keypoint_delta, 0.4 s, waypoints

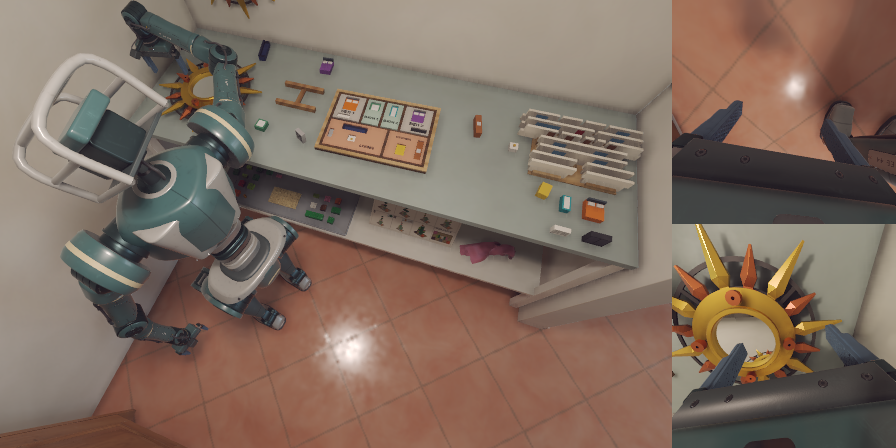R -668 844 1020, -1 100 2, -99 -1 13, 110. L -703 1502 110, 0 100 -1, 53 1 85, 110. Base. Camera 1796, -5 91 40, 100 5 0

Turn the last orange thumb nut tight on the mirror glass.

R495500474483499584520502413 L500500500
